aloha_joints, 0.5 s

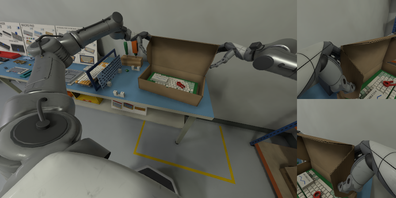R joints 82 56 -71 98 87 -23 49, 754 -32 222, 0 68 -74, 88 35 32, 70, tips 12 8 134, 25 94 135, 7 94 135, -11 95 131. L joints 67 75 -51 81 134 -45 -5, 744 329 221, 4 -68 -73, -90 30 -33, 69, tips 12 -8 134, 25 -94 136, 6 -93 135, -12 -95 131. Torso joints 564. Base. Camera 127 37 481, 60 30 -74, 45 -89 0
[1.163, 1.314, -0.891, 1.421, 2.330, -0.787, -0.089, 0.67, 0.012, -0.008, 0.134, 0.025, -0.094, 0.136, 0.006, -0.093, 0.135, -0.012, -0.095, 0.131, 1.425, 0.976, -1.235, 1.704, 1.510, -0.409, 0.852, 0.68, 0.012, 0.008, 0.134, 0.025, 0.094, 0.135, 0.007, 0.094, 0.135, -0.011, 0.095, 0.131, 0.564, 0.000, 0.000, 0.000]

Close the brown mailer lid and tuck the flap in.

[1.120, 1.414, -0.887, 1.567, 2.348, -0.736, -0.037, 0.57, 0.012, -0.017, 0.134, 0.024, -0.089, 0.136, 0.006, -0.090, 0.135, -0.011, -0.089, 0.131, 1.415, 1.049, -1.257, 1.839, 1.386, -0.392, 1.023, 0.64, 0.013, 0.012, 0.135, 0.025, 0.093, 0.135, 0.007, 0.094, 0.135, -0.011, 0.094, 0.131, 0.563, 0.000, 0.000, 0.000]
